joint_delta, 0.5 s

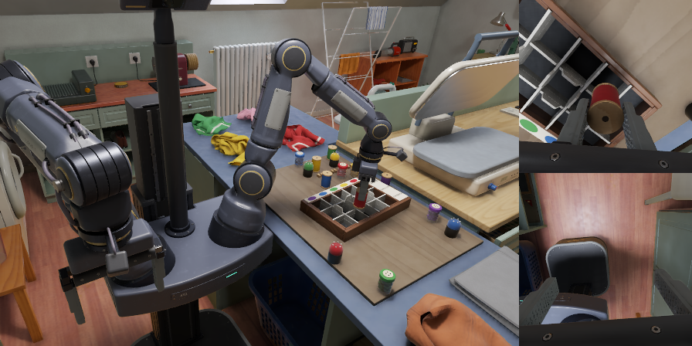R joints 6 1 17 97 -20 86 13, 370 -247 1136, 0 0 -100, 0 -100 0, 110. L joints 45 -3 -15 110 -13 56 -14, 195 515 988, 0 -1 -100, 66 -75 0, 37. Torso joints 514. Base. Camera 813 -304 1598, -71 49 -50, 55 84 4

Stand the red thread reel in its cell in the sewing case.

R500500500500500500501500 L568651436275608557492494 B500500500
